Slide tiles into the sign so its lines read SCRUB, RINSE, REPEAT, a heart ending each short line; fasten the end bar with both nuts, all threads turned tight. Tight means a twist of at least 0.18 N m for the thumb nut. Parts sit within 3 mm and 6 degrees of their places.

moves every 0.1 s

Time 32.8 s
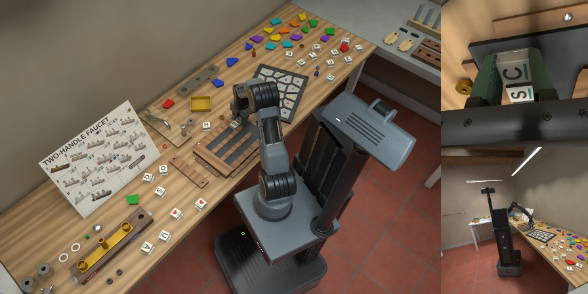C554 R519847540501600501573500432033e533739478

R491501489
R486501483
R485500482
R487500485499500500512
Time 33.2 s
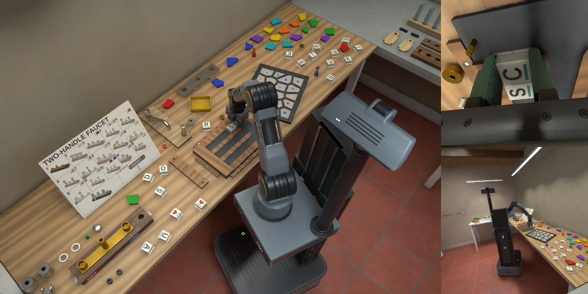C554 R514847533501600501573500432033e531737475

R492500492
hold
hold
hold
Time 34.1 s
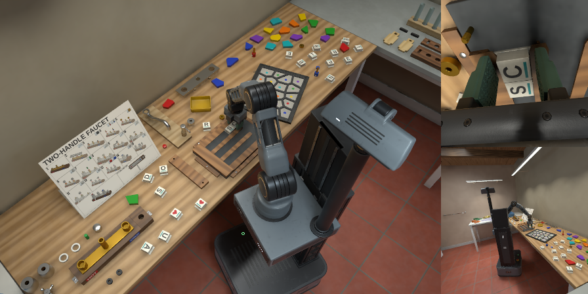C554 R512845532501600500573499432045e530736474

R487478499500509500500
R472477500500518501500
R456484501500525501500
R447493501500528500500
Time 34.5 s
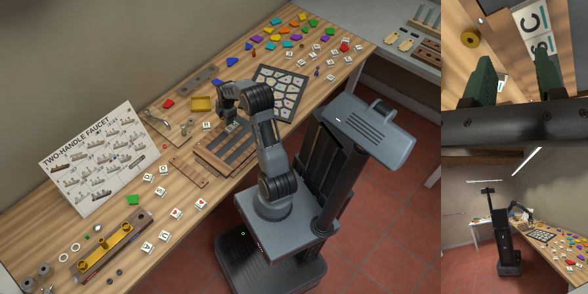C554 R502838532500600500556500417045e526735471

R445499501500527500500
R450501501500525500500
R464500500500519501500
R478500500500512501500
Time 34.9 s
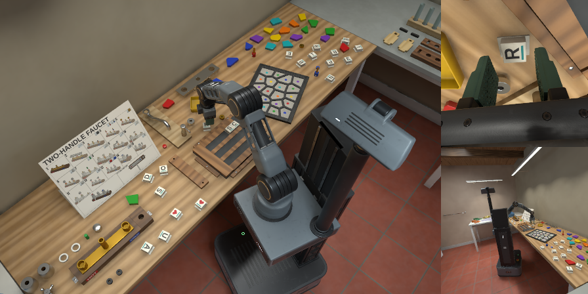C554 R480838533501600500522500402045e517740472

R490500500
hold
R500500500
hold
R500502500500501500500
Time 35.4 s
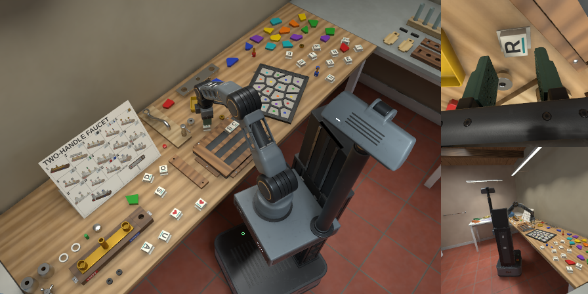C554 R479838533500600500519500402045e516741472

R501511501500503500500
R503521501500504500500
R503525501500503500500
R501523500500502500493
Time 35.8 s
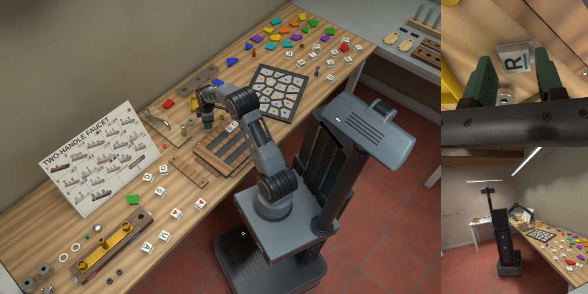C554 R479846533500600500515500401045e515744475

R500515500
R500508500
hold
R500501500
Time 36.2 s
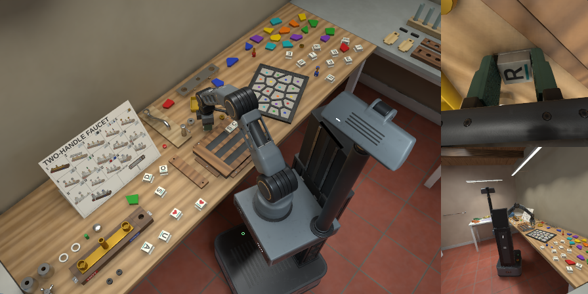C554 R479849533500600500514500401038e514746476

R500500500500500500484
hold
hold
hold
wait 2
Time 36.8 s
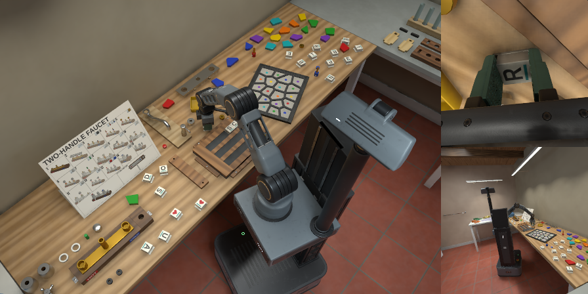C554 R479849533500600500514500401033e514746476

R500493500
R501485500500499500500
R508474501500494500500
R518468503500487500500
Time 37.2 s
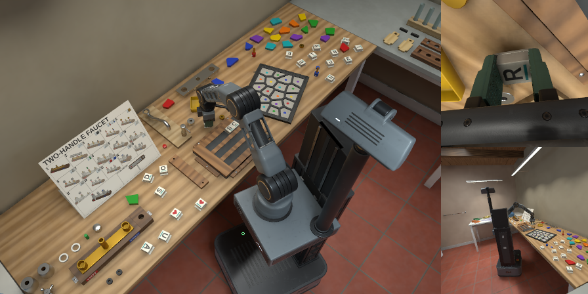C554 R481843533500600500518500402033e515743474

R534474505500481500500
R547486507500477500500
R554494509500476500500
R554498509500476499500
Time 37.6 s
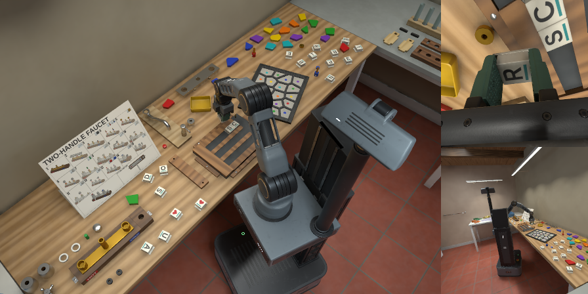C554 R499836536499600500547500412033e525736472

R551503508500477499500
R545507508501479500500
R531510506501484500500
R516510503500490499500
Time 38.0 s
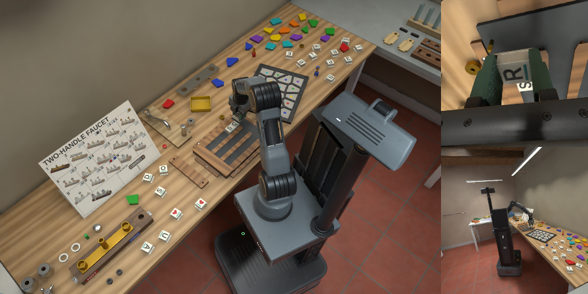C554 R517838539499600501571501429033e533735474

R506507500
hold
R500500500
hold
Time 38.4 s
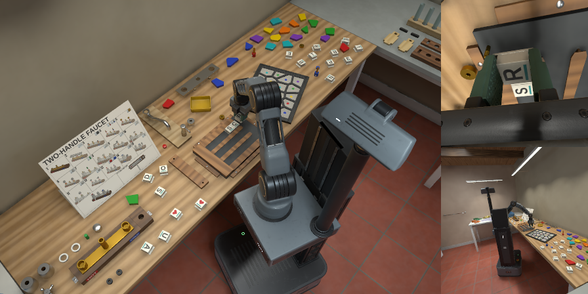C554 R519840539500600500573500432033e534736475

R500502501
R503509502
R505517504
R503518503
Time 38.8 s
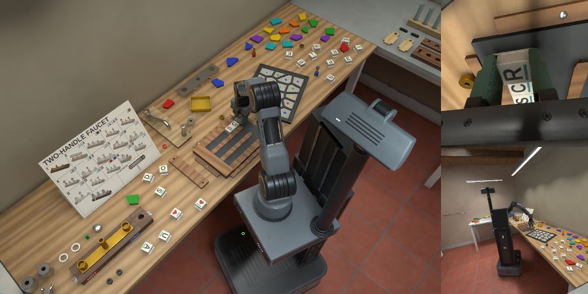C554 R520844540500600500573500432033e534738477

R500513501
R498506498
R495502495
R490501489
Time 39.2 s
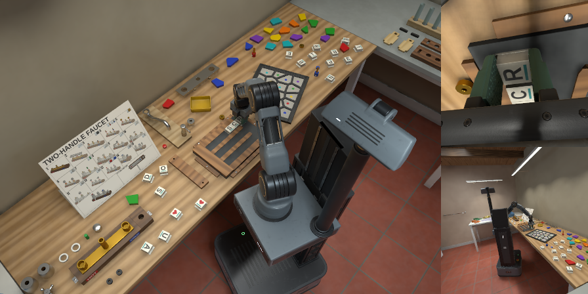C554 R519847540500600500573500432033e533739478

R486501483
R485501482
R487500485500500500512
R492500491
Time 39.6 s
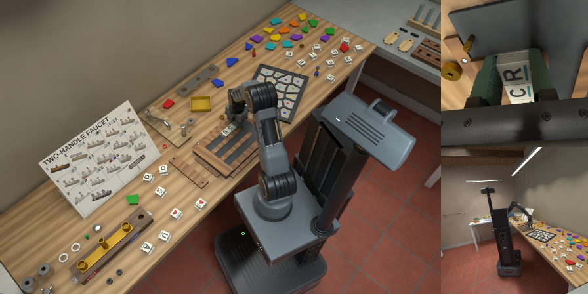C554 R513847533500600500573500432033e530737475

hold
hold
hold
hold
R500492500
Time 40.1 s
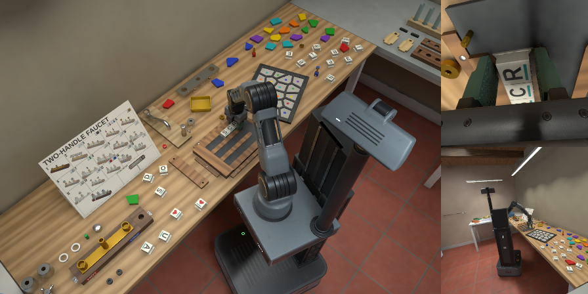C554 R513847532500600500573500432045e530737474

R499483498
R494473488500499500500
R487468475500497500500
R479475460500497500500
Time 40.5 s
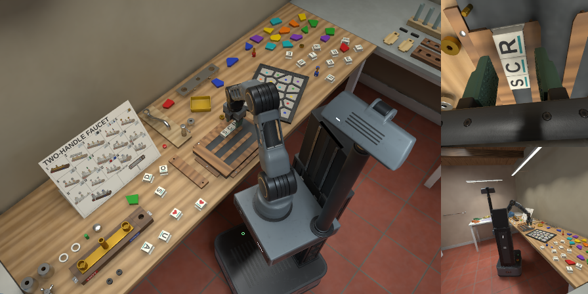C554 R510837528500600500574500433045e531731467

R474487449500497500500
R471496444499496500500
R471499443499496500500
R471500443499497500500
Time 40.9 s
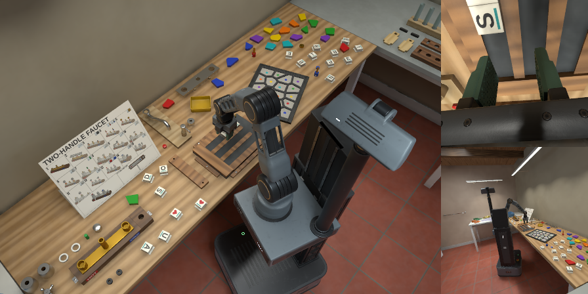C554 R498833505500600500578500437045e528724453

R471501443500497500500
R471501443500496501500
R471500443499496501500
R470500443499496500500
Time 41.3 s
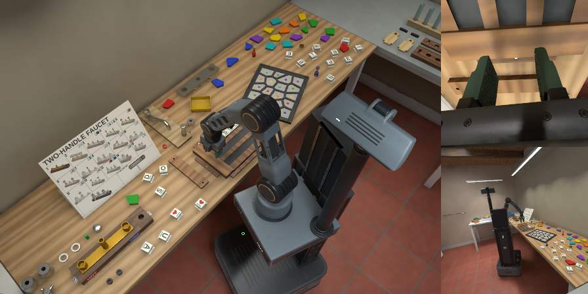C554 R487834484500600501581500441045e527720441

R470501443499497500500
R470501443499497500500
R470500443499496501500
R470500443499496501500
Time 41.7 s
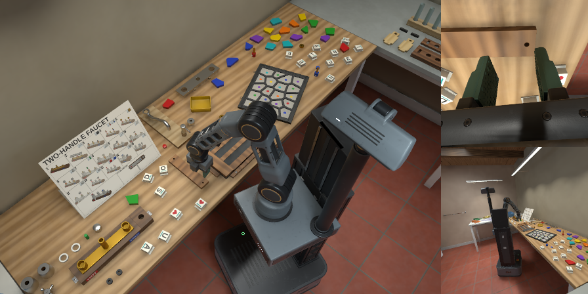C554 R472833458500600501584500446045e523720433

R470500442499496500500
R470500443499497500500
R470500443499497500500
R469501443499496501500
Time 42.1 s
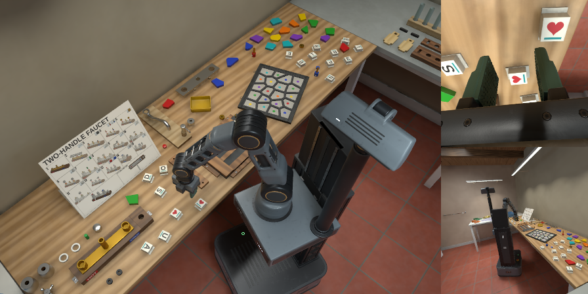C554 R461833437500600501586500449045e517721426

R469501442499496501500
R469500442499497500500
R469500443499497500500
R471503446499496500500
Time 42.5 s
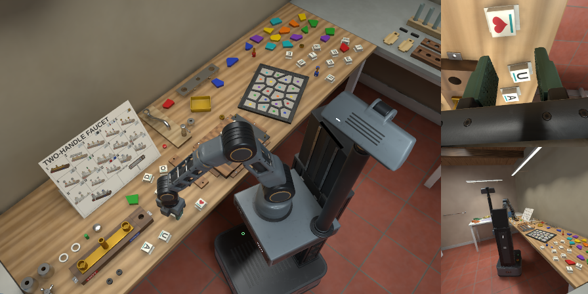C554 R448833413500600500589500454045e509725418

R474505452
R482509466500498500500
R490511481
R495508493499499501500
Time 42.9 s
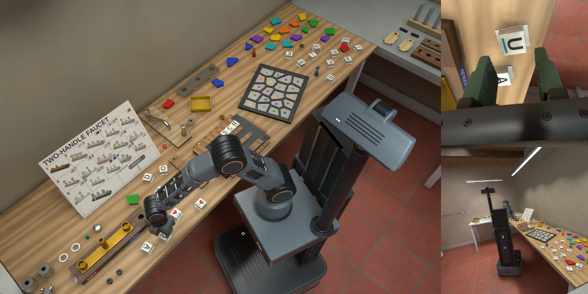C554 R439837395501600501590500457045e501731411

R498503498
hold
R499500500500500500500
R499500500
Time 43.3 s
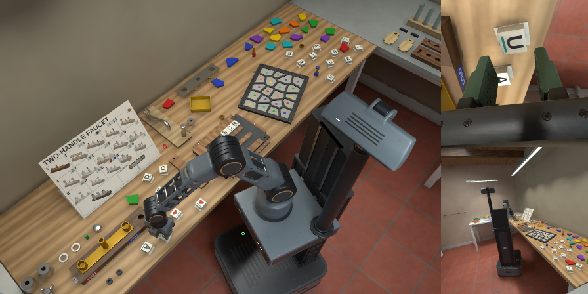C554 R439837395500600500591500458045e501731411

R500502500
R500511501
R499521501
R499525501
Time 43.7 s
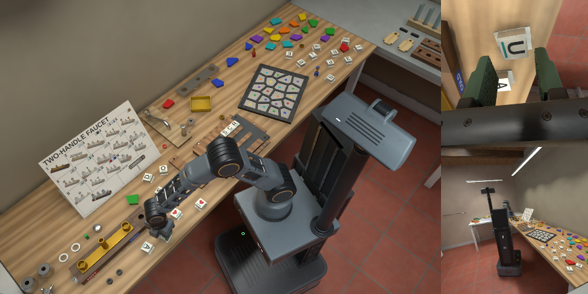C554 R438842395500600500591500458045e498733410

R499523501500500500493
R500515501
R500508500
hold
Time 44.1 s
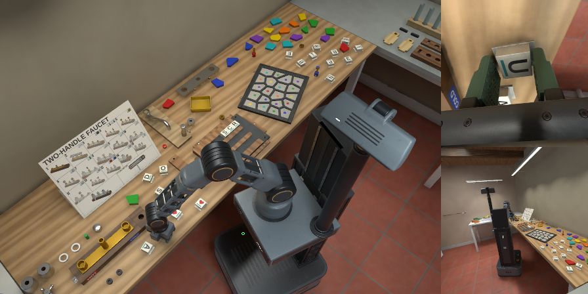C554 R438849395500600500591500458038e495737409

hold
R500500500500500500484
hold
hold
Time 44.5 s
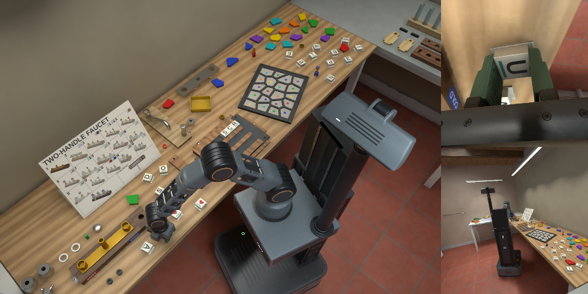C554 R438849395500600500591500458033e495737409

hold
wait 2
R500493500
R501483502500499500500
R505470509500491500500
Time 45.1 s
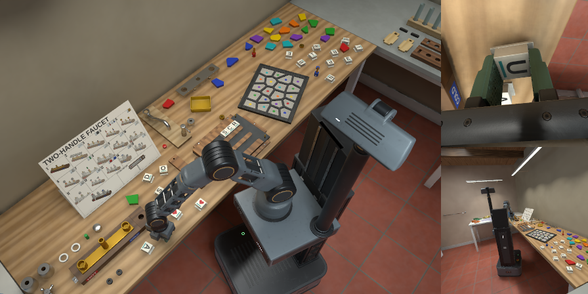C554 R438846395500600500591500458033e496735410

R510462520500483500500
R518465535500476500500
R524475548500472500500
R528487555501470500500
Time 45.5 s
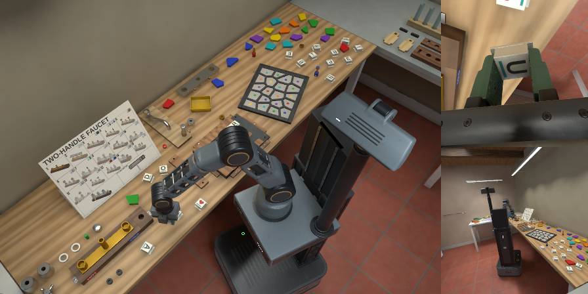C554 R445832409500600499599500489033e509725418

R528495557501470500500
R528500559501470500500
R527501560501470500500
R526501560501470500500
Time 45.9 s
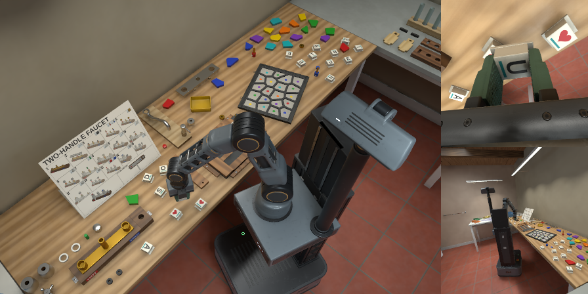C554 R456831430499600499596501527033e518721426

R525500560501470500500
R524500561501470500500
R524501560501470500500
R527501560501470499500
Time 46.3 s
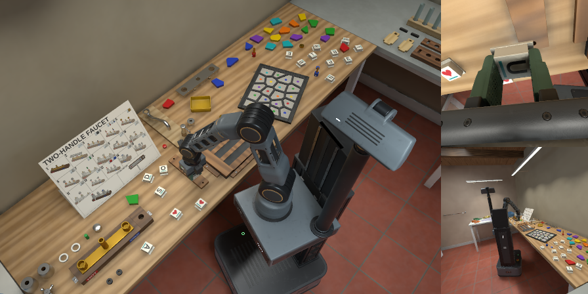C554 R468831458499600499572501570033e523720434

R531501558502470499500
R535500555502470500500
R539500552501469500500
R540500551501470500500
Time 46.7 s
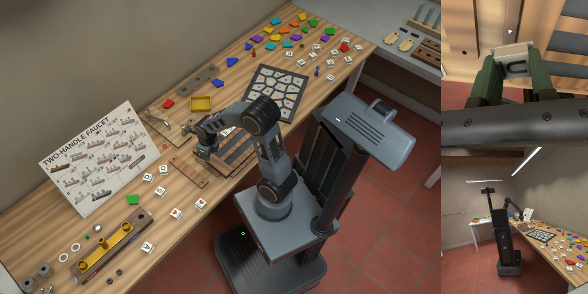C554 R483831481499600499535501594033e527720441

R539501553501470499500
R537500555501470499500
R535501556501470499500
R533500557501470500500
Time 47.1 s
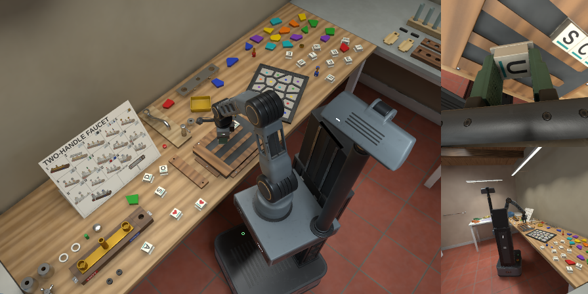C554 R499831503500600499492501600033e530722450

R531501558501470500500
R530501559501470500500
R529504558501470499500
R527512553501471499500
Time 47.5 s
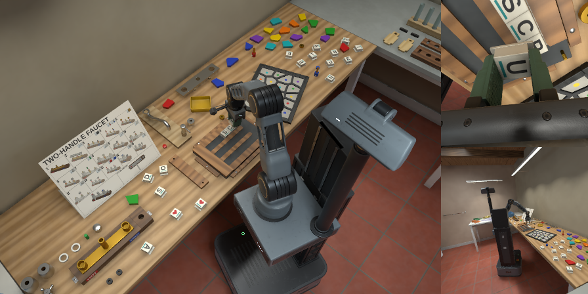C554 R513831527500600499450500587033e533728464

R522520544501475500500
R515521530501481500500
R508517517501488500500
R503510507
